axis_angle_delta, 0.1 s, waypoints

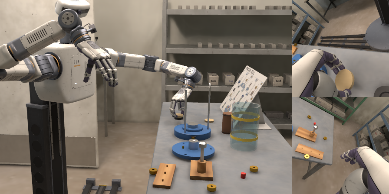R 495 -380 347, 0 0 -100, 100 0 0, 96, tips 15 -12 123, 21 106 124, 4 106 125, -13 107 122, -28 104 102. L 494 328 53, 5 -2 -100, 34 94 0, 42, tips 15 -17 124, 24 -75 125, 6 -74 125, -10 -40 61, -21 -40 54. Base. Camera 1198 -1391 577, -45 86 -23, 89 46 0

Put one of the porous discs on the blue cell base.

right position: 0.1 0.0 -0.1; rotation: 0.42 0.90 -0.11 0.1
left position: 9.4 -0.7 3.0; rotation: -0.01 0.02 1.00 14.4; gripper: 2.8; thumb: 0.1 -1.4 -0.2; index: -0.1 0.7 -0.1; middle: 0.1 0.7 -0.2; ring: 0.0 -0.1 -0.3; little: 0.0 -0.1 -0.2
base: 0.0 0.0 0.0
